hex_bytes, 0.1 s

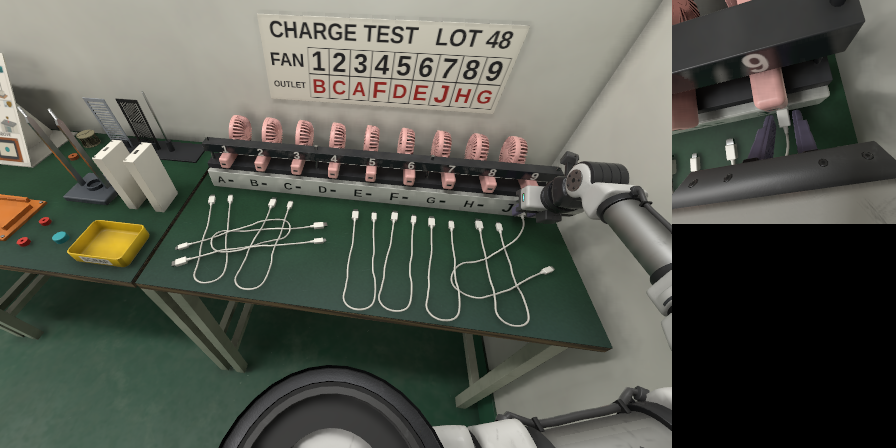R 455 524 499, 7 86 51, 99 0 -14, 25. Base. Camera 1344, 0 75 66, 100 0 0

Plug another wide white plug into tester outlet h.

8007FA7B4800800800BAC800800800
